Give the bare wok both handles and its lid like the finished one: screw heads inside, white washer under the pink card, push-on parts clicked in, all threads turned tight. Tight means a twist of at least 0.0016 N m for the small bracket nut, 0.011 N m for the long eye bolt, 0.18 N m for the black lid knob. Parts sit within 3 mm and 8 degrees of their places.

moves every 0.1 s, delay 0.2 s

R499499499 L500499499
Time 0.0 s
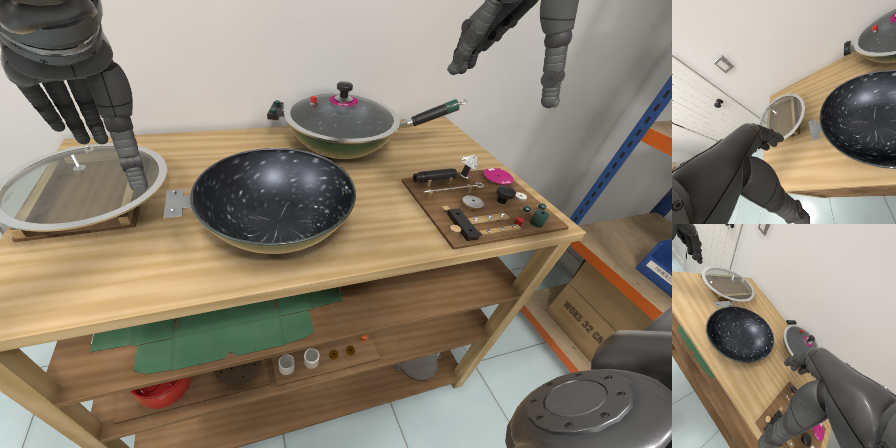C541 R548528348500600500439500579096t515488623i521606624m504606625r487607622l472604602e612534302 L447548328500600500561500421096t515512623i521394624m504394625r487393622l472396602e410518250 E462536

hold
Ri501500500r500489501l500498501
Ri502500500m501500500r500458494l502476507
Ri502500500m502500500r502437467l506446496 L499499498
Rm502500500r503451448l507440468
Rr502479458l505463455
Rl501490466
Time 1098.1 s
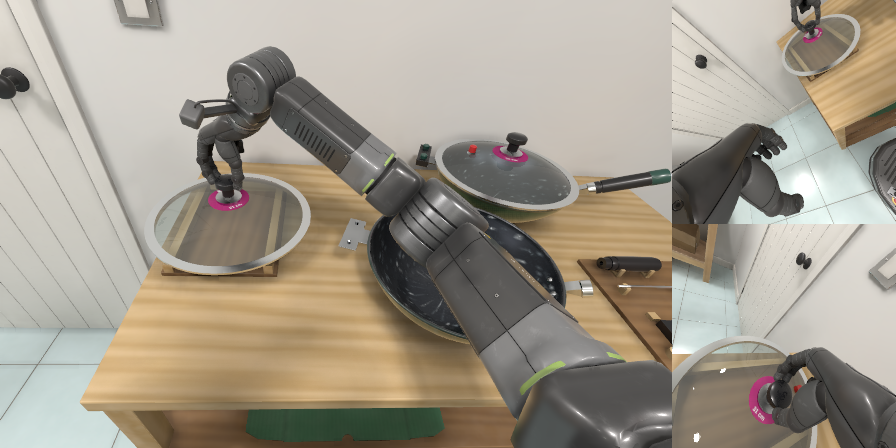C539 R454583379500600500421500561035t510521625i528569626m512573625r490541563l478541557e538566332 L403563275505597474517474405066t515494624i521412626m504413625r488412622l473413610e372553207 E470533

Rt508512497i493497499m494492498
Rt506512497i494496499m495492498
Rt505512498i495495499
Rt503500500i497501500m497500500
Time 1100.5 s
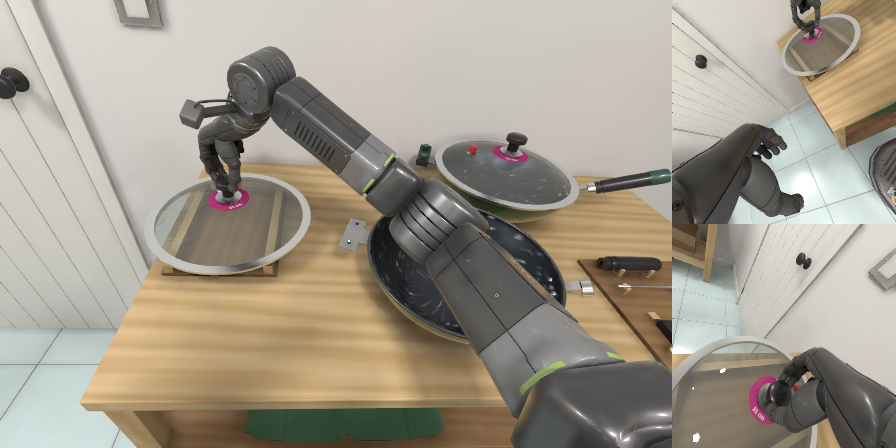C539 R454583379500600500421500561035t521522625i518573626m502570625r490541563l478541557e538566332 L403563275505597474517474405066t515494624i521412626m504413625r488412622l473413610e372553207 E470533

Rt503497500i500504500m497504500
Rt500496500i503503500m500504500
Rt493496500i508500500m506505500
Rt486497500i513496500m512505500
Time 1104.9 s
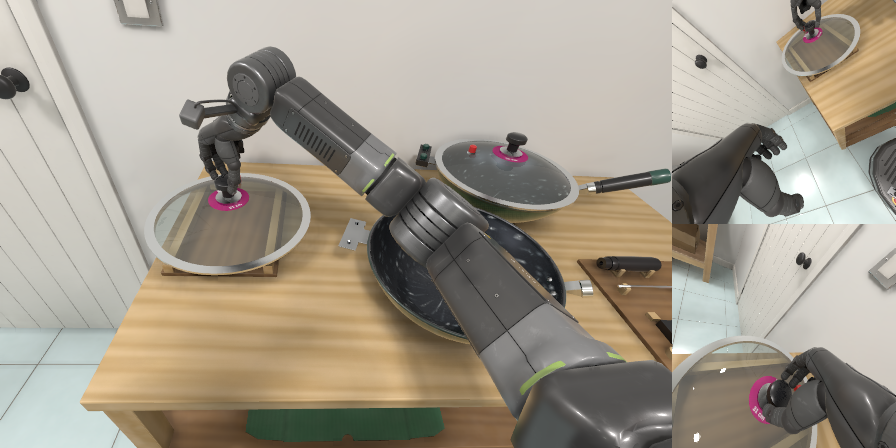C539 R454583379500600500421500561043t523518625i518578626m499574625r490541563l478541557e538566332 L403563275505597474517474405066t515494624i521412626m504413625r488412622l473413610e372553207 E470533

Rt490503500i507494500m510500500
Rt497508499i501493499m504496499
Rt502513499i497492499m500492499
Rt503512498i496493499m498492499
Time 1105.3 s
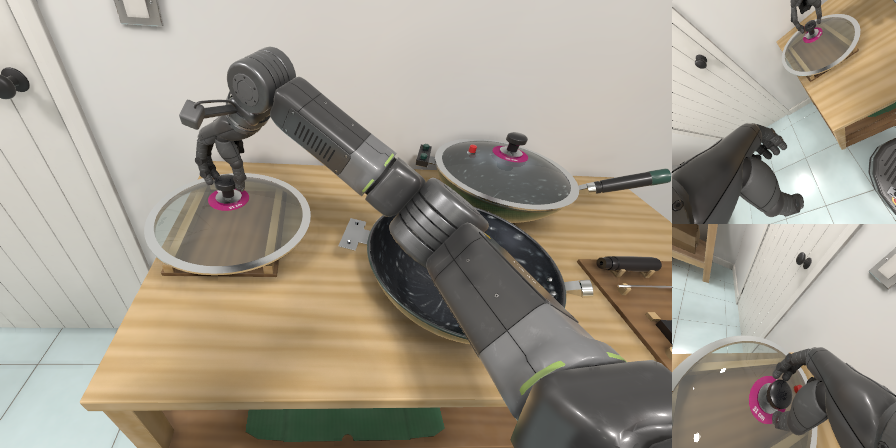C539 R454583379500600500421500561041t507518625i533570626m514577625r490541563l478541557e538566332 L403563275505597474517474405066t515494624i521412626m504413625r488412622l473413610e372553207 E470533

Rt505510499i496496500
Rt506510499i496497500m497494499
Rt508510499i495498499m496494499
Rt508510498i494498499m494494499
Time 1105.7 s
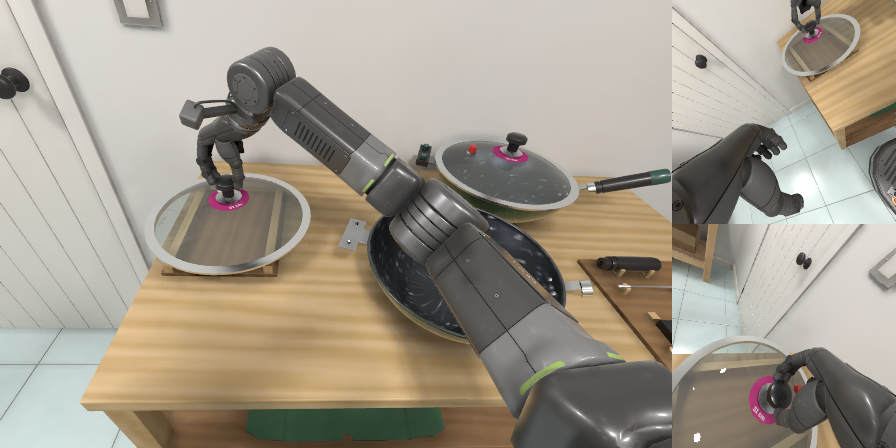C539 R454583378500600500421500561034t508522625i530567626m514574625r490541563l478541557e538566332 L403563275505597474517474405066t515494624i521412626m504413625r488412622l473413610e372553207 E470533

Rt509511498i493498499m493493499
Rt509512498i492497499m493493499
Rt508512498i493497499m494492498
Rt506512497i494496499
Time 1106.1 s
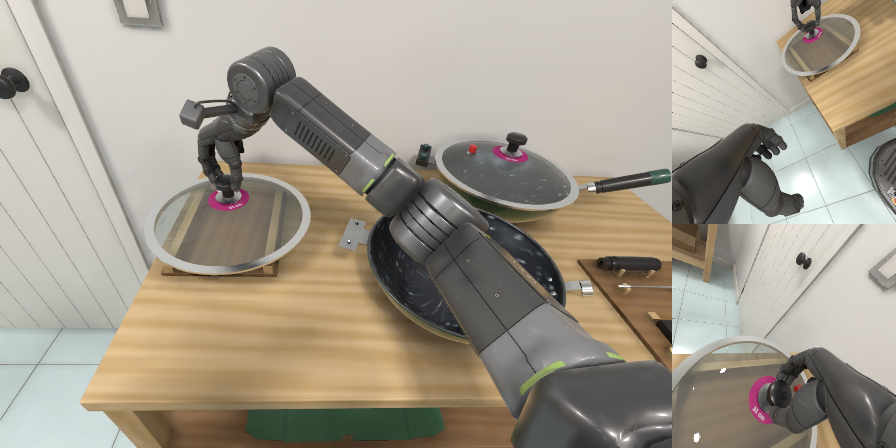C539 R454583379500600500421500561036t515521625i523571626m506572625r490541563l478541557e538566332 L403564275505597474517474405066t515494624i521412626m504413625r488412622l473413610e372553207 E470533

Rt504512497m498493498
Rt503499500i498502500m497501500
Rt503496500i500505500m496504500
Rt501496500i502504500m499505500
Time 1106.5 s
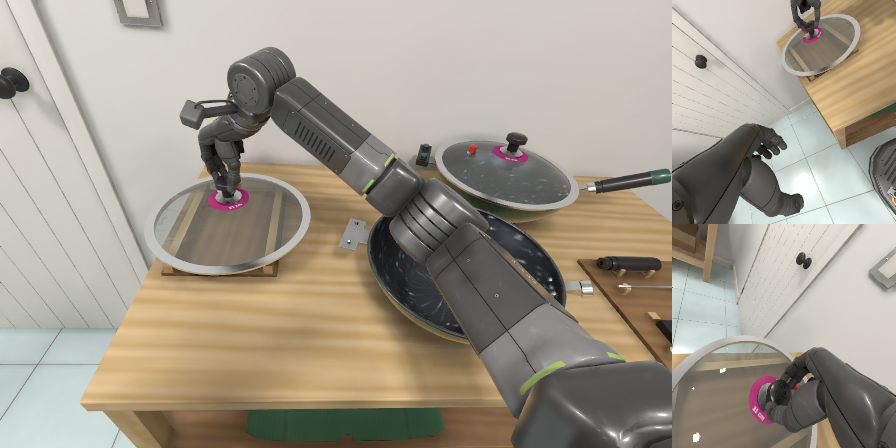C539 R454583379500600500421500561034t523523625i516573626m499569625r490541563l478541557e538566332 L403563275505597474517474405066t515494624i521412626m504413625r488412622l473413610e372552207 E470533

Rt495496500i507501500m505506500
Rt487497500i512497500m512505500
Rt484498500i514494500m515504500
Rt487501500i510493500m512501500
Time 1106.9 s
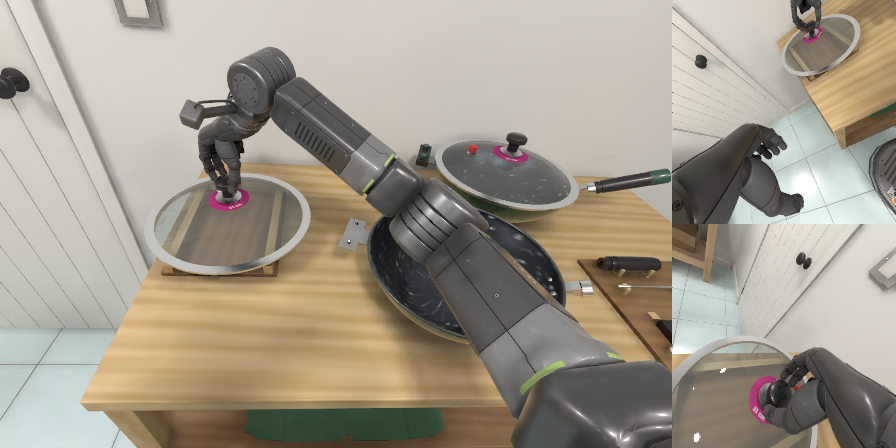C539 R454583379500600500421500561043t521518625i521577626m501575625r490541563l478541557e538566332 L403563275505597474517474405066t515494624i521412626m504413625r488412622l473413610e372553207 E470533

Rt494506500i503493500m506497500
Rt500511499i498493499m501493499
Rt503513498i496493499m498492499
Rt505510499i496495499m498493499
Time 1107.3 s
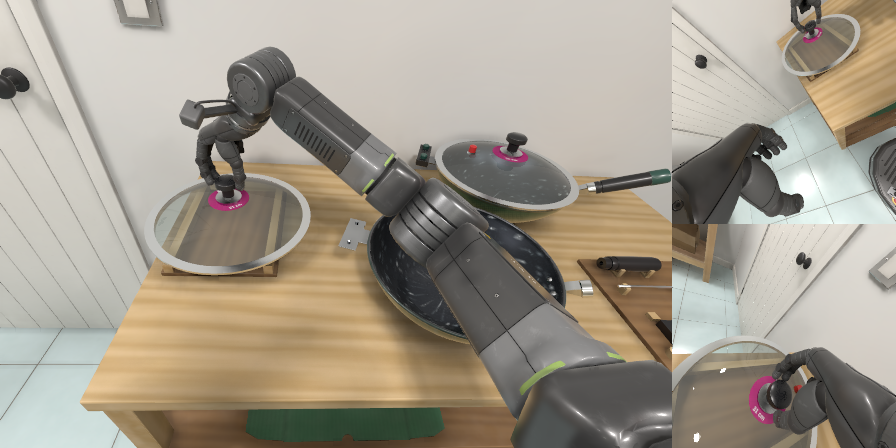C539 R454583379500600500421500561037t506520625i532569626m515576625r490541563l478541557e538566332 L403563275505597474517474405066t515494624i521412626m504413625r488412622l473413610e372553207 E470533

Rt506509499i496496499m498494499
Rt507509499i495497499m496494499
Rt508510498i494498499m495494499
Rt509511498i493498499m494493499
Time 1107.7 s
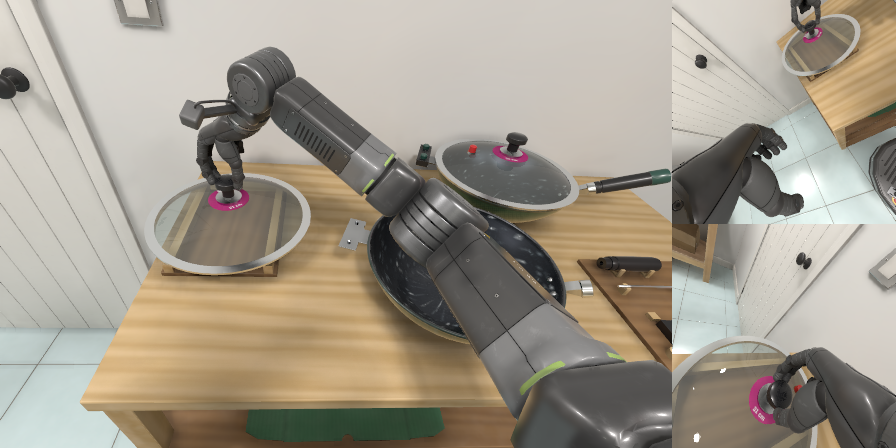C539 R454583379500600500421500561034t508522625i529568626m513573625r490541563l478541557e538566332 L403563275505597474517474405066t515494624i521412626m504413625r488412622l473413610e372553207 E470533

Rt509511498i493497499m493493499
Rt508512498i493496499m494492499
Rt507512497i494496499m495492498
Rt505513497i495495499m497493498
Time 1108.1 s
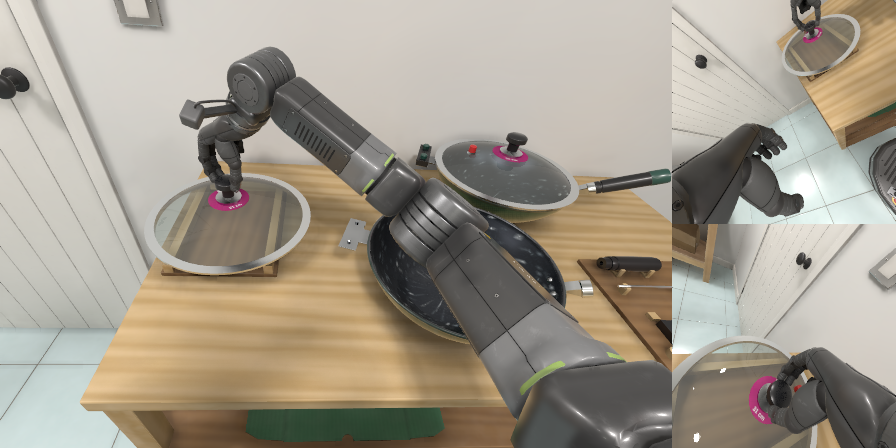C539 R454583379500600500421500561036t517521625i522572626m505572625r490541563l478541557e538566332 L403563275505597474517474405066t515494624i521412626m504413625r488412622l473413610e372553207 E470533

Rt504501500i497501500m497500500
Rt503497500i499504500m497503500
Rt502496500i501504500m497504500
Rt497496500i505502500m502505500
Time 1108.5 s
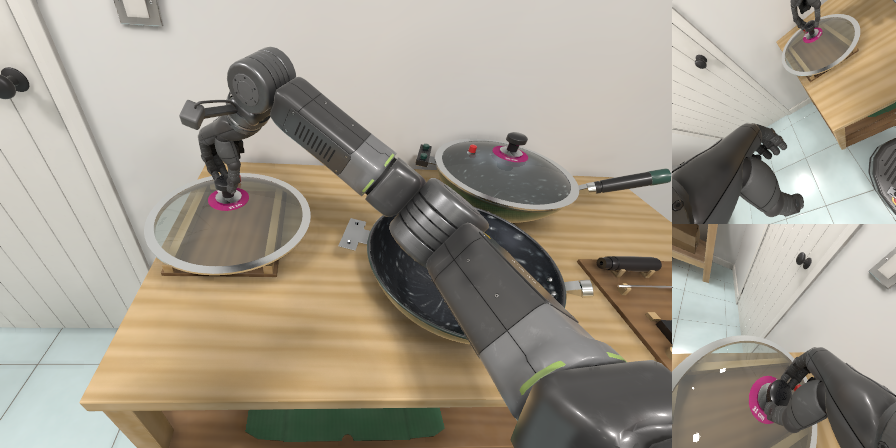C539 R454583378500600500421500561037t523521625i516575626m498570625r490541563l478541557e538566332 L403563275505597474517474405066t515494624i521412626m504413625r488412622l473413610e372552207 E470533

Rt490496500i510499500m509506500
Rt485498500i514495500m514505500
Rt485500500i512494500m514503500
Rt492504500i506493500m508499500
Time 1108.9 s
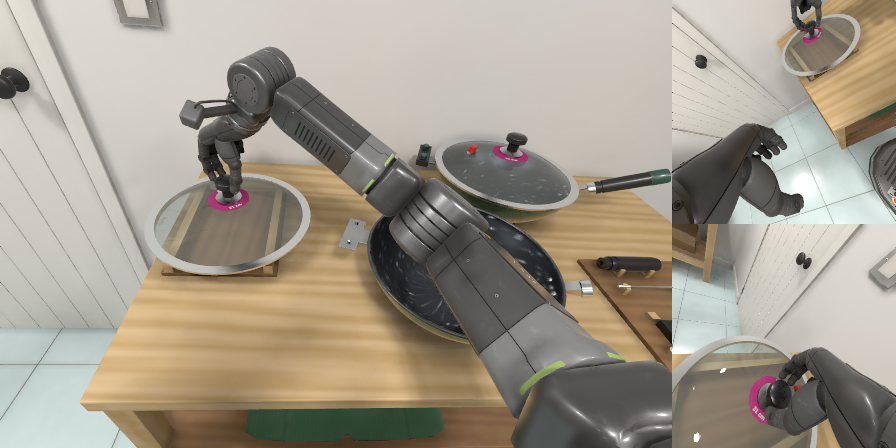C539 R454583379500600500421500561045t517517625i524576626m504577625r490541563l478541557e538566332 L403563275505597474517474405066t515494624i521412626m504413625r488412622l473413610e372553207 E470533

Rt498509499i500493499m503494499
Rt502513499i496492499m499491499
Rt505511499i496494499m498492499
Ri496496499
